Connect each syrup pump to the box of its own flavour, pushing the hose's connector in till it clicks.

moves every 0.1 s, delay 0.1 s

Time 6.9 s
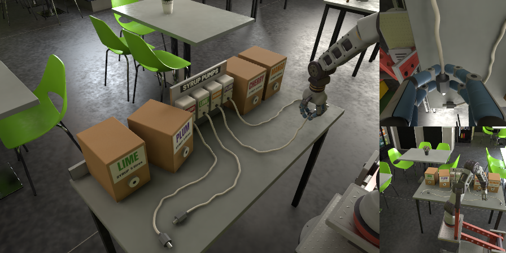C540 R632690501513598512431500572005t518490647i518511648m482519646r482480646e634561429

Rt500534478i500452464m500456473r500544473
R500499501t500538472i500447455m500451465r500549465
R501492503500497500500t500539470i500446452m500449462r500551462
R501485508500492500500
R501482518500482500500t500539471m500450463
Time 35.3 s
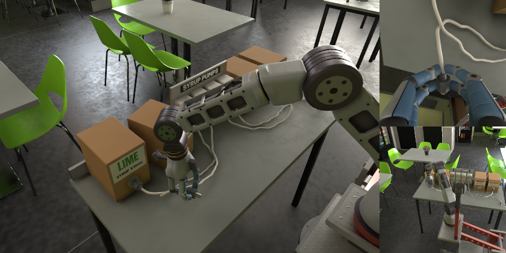C540 R498675392516599494533501595004t519490647i518510647m482520645r482482645e571572381

R541492548501467500500
R541494549501468500500
R541494548501468500500
R541496549501468500500
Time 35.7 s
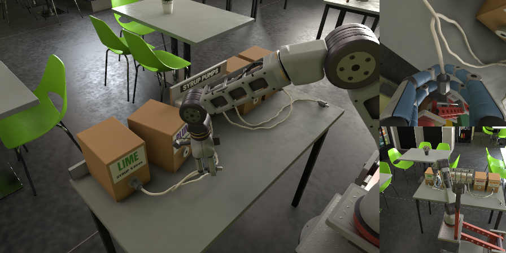C540 R515672412517599502487500599004t519490647i518510647m482520645r482482645e582564387

R541497549501467500500
R541498549501467500500
R541498548500468499500
R541499549500468499500
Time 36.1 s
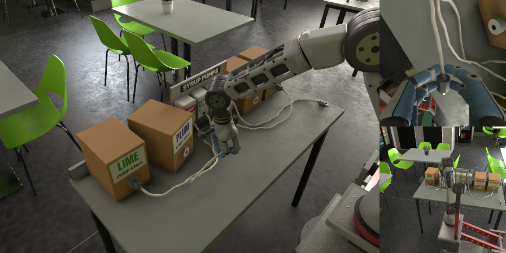C540 R532671431514599509445500583004t519490647i518510647m482520645r482482645e594558392

R540500549501468500500
R540501549501468500500
R539502548501468500500
R538503548500469500500
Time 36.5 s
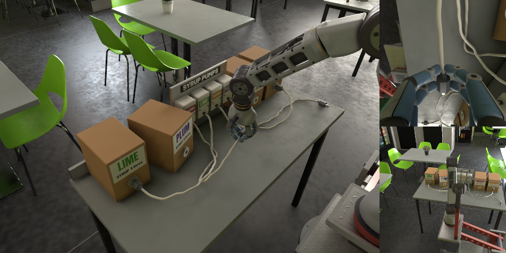C540 R548672451508599514414500551004t519490647i518510647m482520645r482482645e604554398

R538503548500469500500
R537504548501470500500
R537505547501470500500
R535506546501471499500
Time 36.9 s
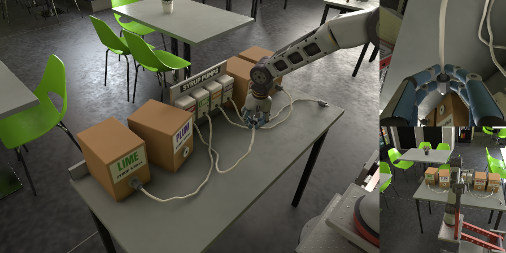C540 R564674470501599516401499510004t519490647i518510647m482520645r482482645e612554405

R534507545501471499500
R533508545501471500500
R533509546500471500500
R532510546500471500500
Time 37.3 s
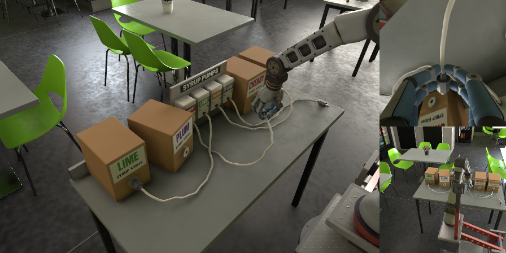C540 R577677488495599515405499470004t519490647i518510647m482520645r482482645e617557415

R531512546501472499500
R529516548501473499500
R527520549500475499500
R520523544500481500500
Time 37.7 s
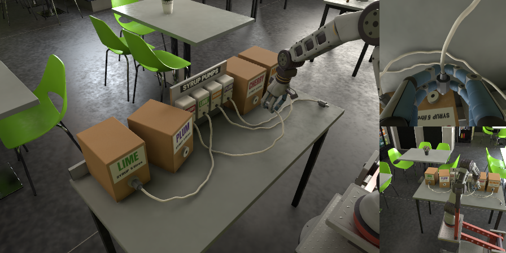C540 R590683508490599512422500437004t519490647i518510647m482520645r482482645e621564430

R512523536501488500500
R503520524
R500514513t500537474i500450458m500454469r500544470
R498507504t500532480i500455467m500460477r500538478
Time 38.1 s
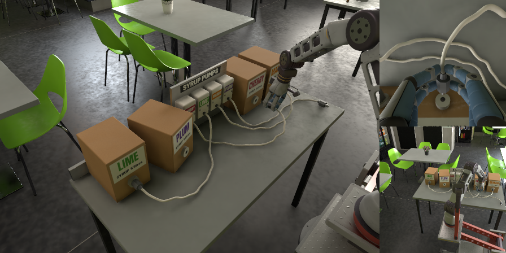C540 R593691518488599511430500429004t519490647i518510647m482520645r482482645e622572440

R499502501t500526485i500462476m500468484r500530485
Rt500520490i500470483m500476490r500522491
hold
R499500500
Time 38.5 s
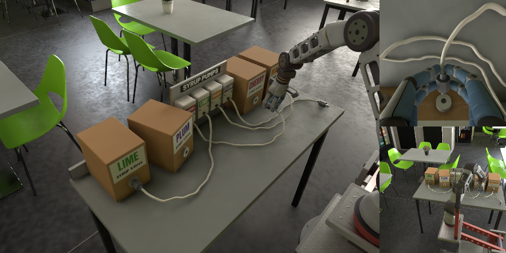C540 R592692519489599512429500429005t519490647i518510647m482520645r482481645e621573440

R496500503
R493501506
R492502508
R492502508
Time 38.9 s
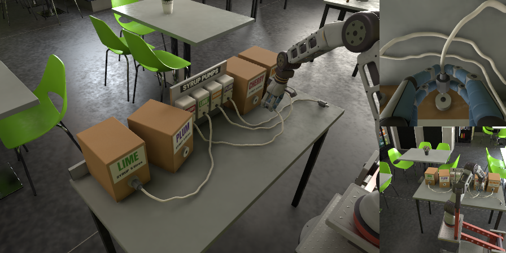C540 R590692521489599512429500429005t519490647i518510647m482520645r482481645e620574441

R492500508
R492500507
R492500507
R493500507
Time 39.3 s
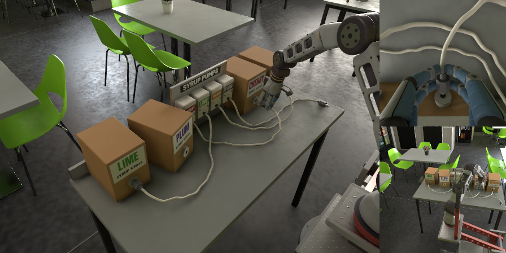C540 R587692524489599512429500429005t519490647i518510647m482520645r482481645e618577443

R493500507
R493500507
hold
Rt500523488i500467481m500473488r500526488
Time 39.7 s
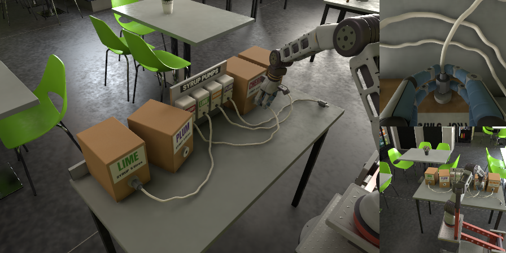C540 R585692526489599512429500429005t519490647i518510647m482520645r482481645e617579445

Rt500527485i500463476m500468484r500531484
Rt500530482i500458471m500463480r500536480
R498500502t500535477i500453463m500457473r500542474
R495500505t500537473i500450457m500453468r500546469
R492500508t500539472i500448454m500452466r500547467
R489500510
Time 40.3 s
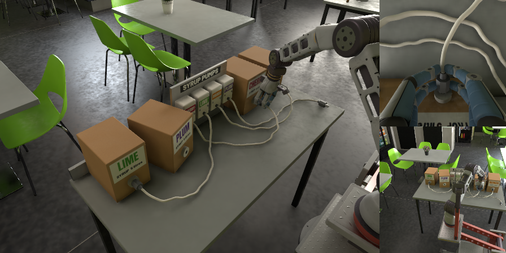C540 R584692527489599512429500429004t519490647i518510647m482519645r482481645e617580445

R490500509
hold
R492499508
R494500505
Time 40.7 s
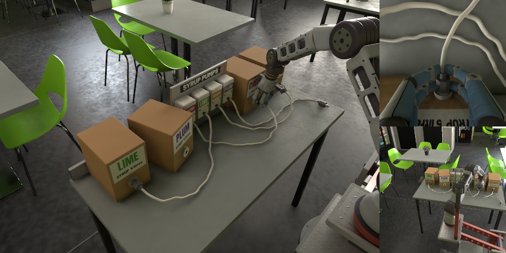C540 R583692528489599511429500429004t519490647i518510647m482519645r482482645e616581446

hold
R494500504
R497500501
R500500499
R501500498
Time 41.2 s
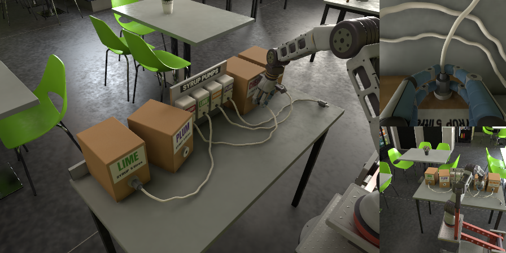C540 R583692528489599512429500429004t519490647i518510647m482519645r482481645e616580446

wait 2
Rt500538472i500449455m500453467
Rt500528482i500460471m500462479r500537479
Rt500505495i500488492m500485495r500515495
Rt500487499i500512499m500504501r500496501
Rt500484500i500517500m500506502r500493502
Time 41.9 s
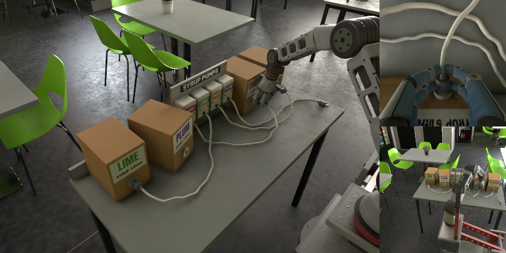C540 R583692528489599512429500429005t519489646i518509646m482519645r482480645e616580446

Rt500484501i500519501m500507502r500494502
Rt500493501i500511501r500495501
Rt500499500i500503500m500502500r500499500
Rt500502500i500499500
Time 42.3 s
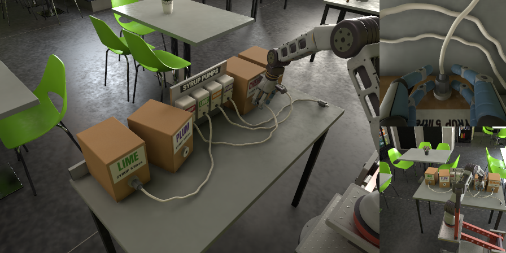C540 R583692528489599512429500429038t519473646i518527646m482526647r482474647e616580445

Rm500499499
Rm500499500
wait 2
R502491498t500496500i500504500m500504500r500496500
R506480495500501500500t500492500i500507500m500508500r500493500
R515467492500508500500t500489500i500511500m500511500r500490500
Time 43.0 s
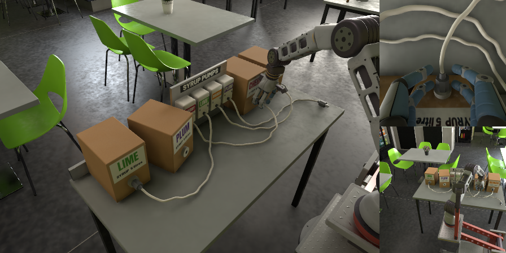C540 R584689527489599512429500430041t519471646i518528646m482528647r482471647e617578444

R523463491500517500500i500508500
R528468495500527500500
R529480499499534500500
R529489503499538500500
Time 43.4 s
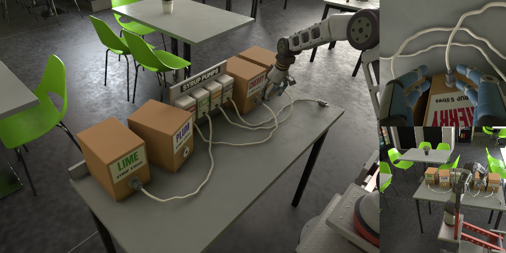C540 R594677525493599515410500457056t519464646i518536646m482536647r482464647e623569437

R529491505500539500500
R530493506500539500500
R530495507500539500500
R529497508500538500500
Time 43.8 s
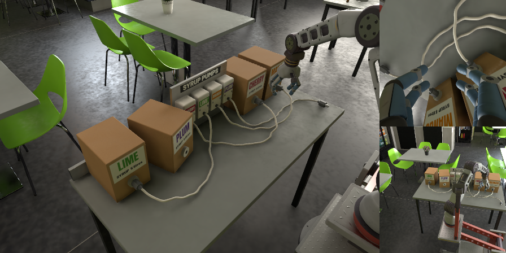C540 R607674527501599516401500511057t519464646i518536646m482536647r482464647e626568436

R530497509500539500500
R530498509500539500500
R530500509500539499500
R530500510500539499500
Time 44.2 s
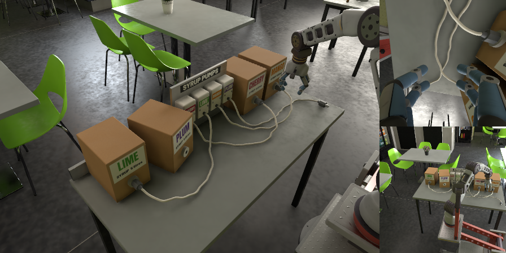C540 R619673530510599513421500561057t519464646i518536646m482536647r482464647e629570439

R530501510500539500500
R531502511500539500500
R530502511500539500500
R530504511500540499500
